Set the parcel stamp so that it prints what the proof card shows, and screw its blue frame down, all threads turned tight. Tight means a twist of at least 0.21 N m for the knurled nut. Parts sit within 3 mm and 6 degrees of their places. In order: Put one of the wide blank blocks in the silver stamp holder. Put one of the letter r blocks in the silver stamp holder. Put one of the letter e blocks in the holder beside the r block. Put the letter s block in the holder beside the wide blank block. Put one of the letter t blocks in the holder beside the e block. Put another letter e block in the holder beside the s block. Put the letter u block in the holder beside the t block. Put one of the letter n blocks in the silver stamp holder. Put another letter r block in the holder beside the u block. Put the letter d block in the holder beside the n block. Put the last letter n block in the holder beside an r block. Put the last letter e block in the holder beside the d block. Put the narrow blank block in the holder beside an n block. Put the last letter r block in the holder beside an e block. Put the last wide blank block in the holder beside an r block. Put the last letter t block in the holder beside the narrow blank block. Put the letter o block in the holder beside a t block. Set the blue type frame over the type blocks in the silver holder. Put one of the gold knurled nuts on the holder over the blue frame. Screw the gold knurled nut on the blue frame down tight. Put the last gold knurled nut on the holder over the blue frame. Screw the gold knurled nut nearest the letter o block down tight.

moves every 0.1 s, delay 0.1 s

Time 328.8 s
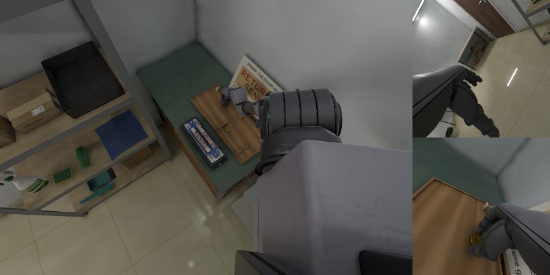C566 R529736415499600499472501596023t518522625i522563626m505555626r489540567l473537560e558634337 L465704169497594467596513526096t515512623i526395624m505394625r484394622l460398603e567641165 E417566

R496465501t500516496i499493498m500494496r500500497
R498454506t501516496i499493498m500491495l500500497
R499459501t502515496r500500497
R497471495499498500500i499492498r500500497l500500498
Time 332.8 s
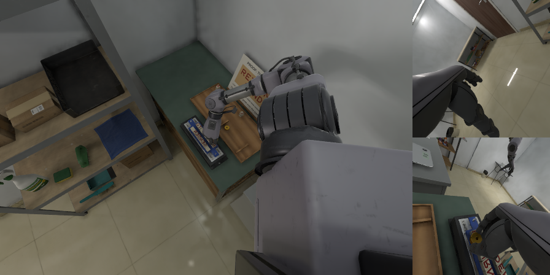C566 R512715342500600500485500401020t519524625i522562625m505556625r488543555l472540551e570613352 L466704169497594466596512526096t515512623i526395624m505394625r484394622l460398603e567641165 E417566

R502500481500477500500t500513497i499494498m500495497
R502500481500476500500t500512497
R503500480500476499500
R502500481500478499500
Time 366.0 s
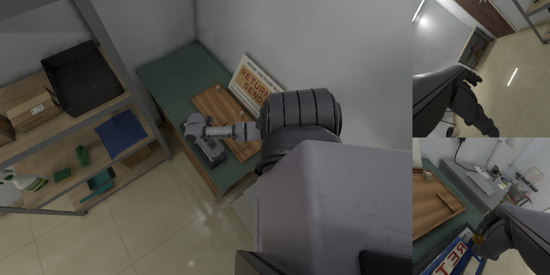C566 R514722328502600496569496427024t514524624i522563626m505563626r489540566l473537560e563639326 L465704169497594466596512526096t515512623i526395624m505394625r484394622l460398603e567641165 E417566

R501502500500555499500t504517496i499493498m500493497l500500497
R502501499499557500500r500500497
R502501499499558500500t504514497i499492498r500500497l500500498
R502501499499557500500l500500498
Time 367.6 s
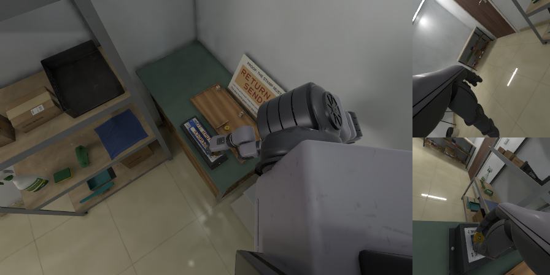C566 R513722328496600500400496503021t514528624i522563625m505563625r488543556l472540551e599622313 L465704169497594466596512526096t515512623i526395624m505394625r484394622l460398603e567641165 E417566

Rt504512497i499493498m500493497
R501500498500498500500t502505499i500497499m500497499
R502499498500489500500t500499500i500501500m500501500
R502499499500479500500
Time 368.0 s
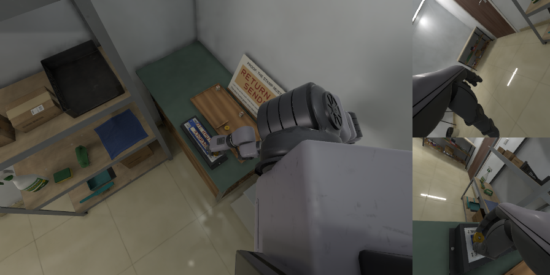C566 R513722328496600501400496502021t515527624i522564625m505564625r488543556l472540551e599622313 L465704169497594466596512526096t515512623i526395624m505394625r484394622l460398603e567641165 E417566

R501498499499472499500t500499500
R501497499499468499500t500499500i500500499m500500499
R501497499499467500500t500497500i500502500m500501500
R501497500500461499500t500496500i500504500m500503499
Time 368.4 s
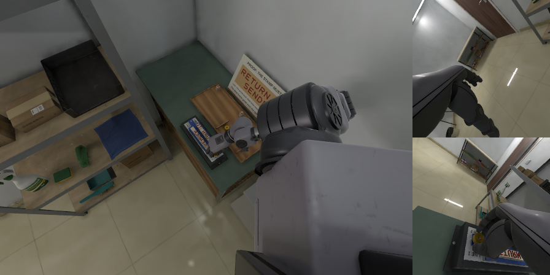C566 R514721328496600499407496465025t515526624i522565625m505566626r488543556l472540551e594617330 L465704169497594466596512526096t515512623i526395624m505394625r484394622l460398603e567641165 E417566

R500497501500452499500t500497500m500503500
R499497501499446500500t500499500m500503500
R499498501498443500500i500501500r500498504l500499504
R499500501499444499500t500501500r500497506
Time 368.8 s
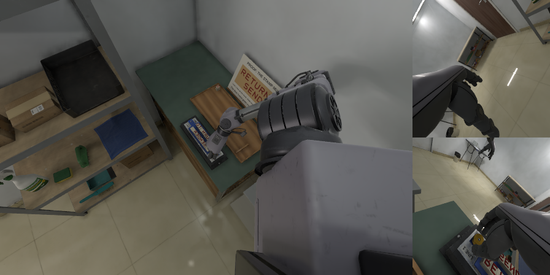C566 R514720328497600497450496414031t515523624i522569625m505569625r488543556l472540551e581615343 L465704169497594466596512526096t515512623i526395624m505394625r484394622l460398603e567641165 E417566

R499502501500443499500r500498507l500499504
R499504502501443499500r500499506l500499504
R499505502501444498500r500499505l500499504
R499504501501449498500t500504500i500496500m500496500l500499504
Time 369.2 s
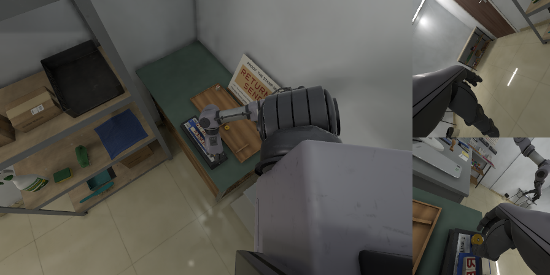C566 R514721328499600496530496405031t515524624i522569625m505570626r489541563l473539556e569631336 L465704169497594466596513526096t515512623i526395624m505394625r484394622l460398603e567641165 E417566

R498503499501459498500t500505500i499495500m500494500
R499503500501474498500t500502500i499495500
Rt500499500i499494500m500494500
R501502499501504499500i499494500m500494500
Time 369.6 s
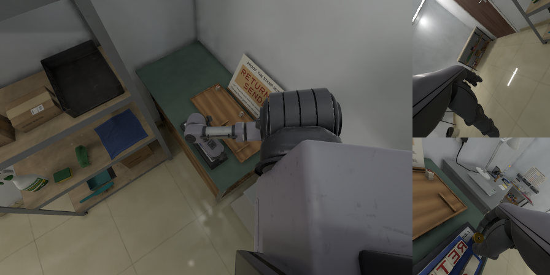C566 R514722328503600496579495439024t515526625i522565626m505565626r489540566l473538560e559643320 L465704169497594466596513526096t515512623i526395624m505394625r484394622l460398603e567641165 E417566

R501502499501518500500t500504499i500498499m500498499
R500503500501533500500t501512498i500498499m500498498r500501498l500500498
R501503500501547500500t503518496i500496498m500496497r500500497
R502502499500555499500i500494498m500494497l500500497
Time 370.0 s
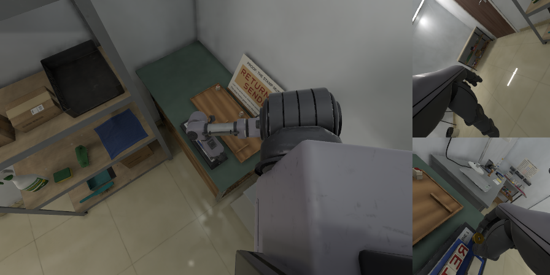C566 R514722328502600497563496423023t514526624i522563626m505564626r489540566l473538559e562640326 L465704169497594466596512526096t515512623i526395624m505394625r484394622l460398603e567641165 E417566

R502502498499558499500i499492497m500492497r500500497
R502502498499558500500r500500497l500500498
R502502498499559501500i499492498l500500498
R502502498499558500500t504515496r500500497l500500498
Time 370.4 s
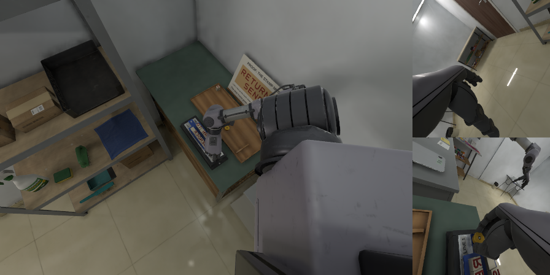C566 R514722328500600496487496401021t514527624i522563625m505563625r489540562l473538556e574624340 L465704169497594467596512526096t515512623i526395624m505394625r484394622l460398603e567641165 E417566

R502502498500557500500
R502502498500554500500r500501497l500501498
R502501498500544501500
R502501498500537501500
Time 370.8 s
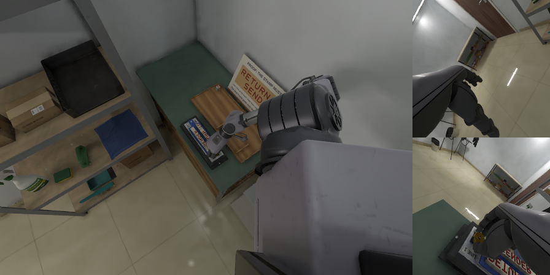C566 R514722328498600498419497441021t515528624i522563625m505563625r489540559l473538554e588616337 L465704169497594466596512526096t515512623i526395624m505394625r484394622l460398603e567641165 E417566

R502502498500533501500r500501499l500501498
R501501498500532501500
R501501498500528501500
R501501497501519500500r500501499l500501499
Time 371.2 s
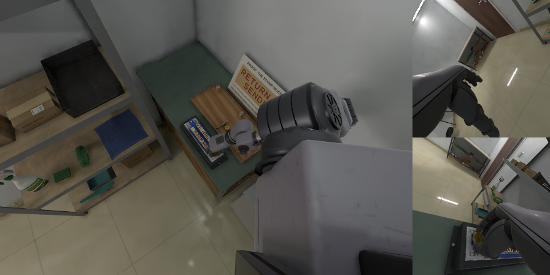C566 R514722328496600499401496487021t515528624i522564626m505564625r488542557l472539552e597620320 L465704169497594466596512526096t515512623i526395624m505394625r484394622l460398603e567641165 E417566

R501501497501508500500
hold
hold
Rt503509498i500495498m500495498
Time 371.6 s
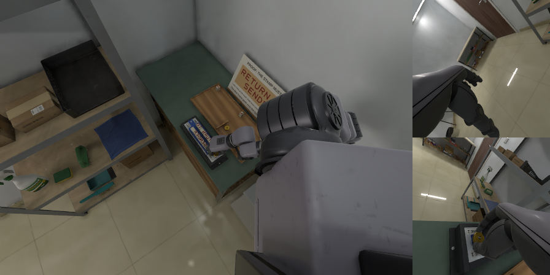C566 R513722328496600501400496503021t515528624i522564626m505564625r488542556l472540551e599622312 L465704169497594466596512526096t515512623i526395624m505394625r484394622l460398603e567641165 E417566

R501501498499499500500t500501500i500499500m500499500
R501500498499490500500t500499500i500501500m500501500
R502499499500479500500
R501498499500472500500t500499500i500501500m500501500
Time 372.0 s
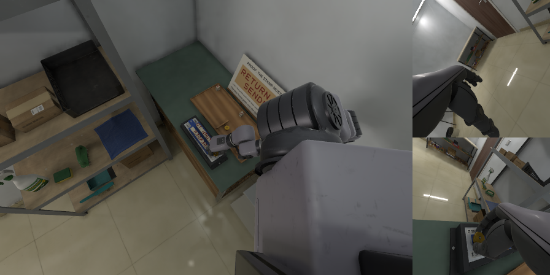C566 R514722328496600500400496493024t514527624i522565626m505566626r488543556l472540551e598620319 L465704169497594466596512526096t515512623i526395624m505394625r484394622l460398603e567641165 E417566

R501497500500468500500t500499500
R501497500499467500500t500496500i500503500m500503499
R501497500499461499500
R500497500500453499500t500498500
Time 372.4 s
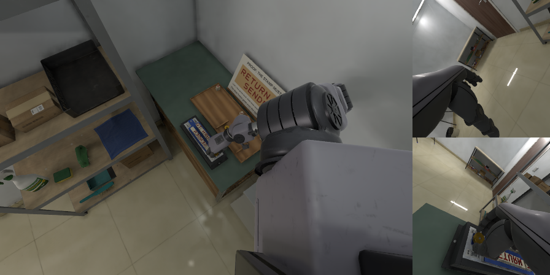C566 R514721328496600499411496454026t514526624i522566626m505567626r488543556l472540551e592615334 L465704169497594466596512526096t515512623i526395624m505394625r484394622l460398603e567641165 E417566

R499497501499447500500i500502500m500502500r500499502l500499502
R499498501499446499500m500501500r500499505l500499504
R499500501499444499500r500497506l500499504
R499502501500445499500m500499500r500498506l500499505
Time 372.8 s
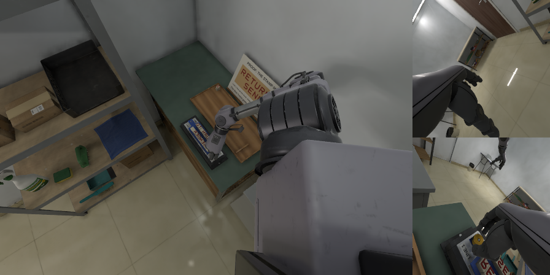C566 R514720328498600497467496406032t514524624i522569626m505570625r488542558l472539553e578618343 L465704169497594466596512526096t515512623i526395624m505394625r484394622l460398603e567641165 E417566

R499504501500445499500r500499505l500499504
R499505501501446499500t501500500r500500504l500499504
R499505501501451498500t501503500i499495499m500497500
R499504500501461498500t500505500i499493499m500495500
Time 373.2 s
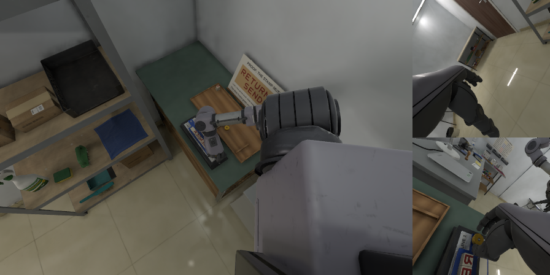C566 R514721328500600496547496412031t515524624i523570626m505569625r489540565l473538558e566635332 L465704169497594466596513526096t515512623i526395624m505394625r484394622l460398603e567641165 E417566

R499502500501475499500m500495500
R499502499501489499500t499498500i500496500m500495500
R500503499501504499500i500501500m500495500
R500503498501518499500t500505499i500499500m500498499
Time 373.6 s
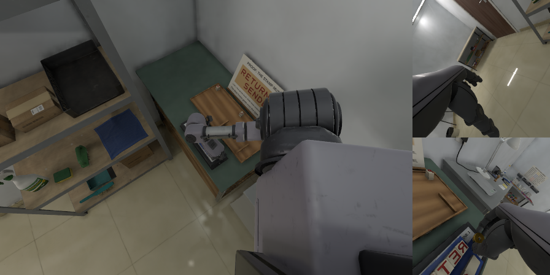C566 R514722329503600496578496437023t516526624i522564625m505565625r489540566l473538559e560643321 L465704169497594466596512526096t515512623i526395624m505394625r484394622l460398603e567641165 E417566

R501503499501532499500t500511498i500496499m500497498r500500498l500500498
R502503500500546499500t502517496i499493498m500495497r500500497
R503503499500555500500t503515497l500500497
R503502498500557500500m500494498r500500497
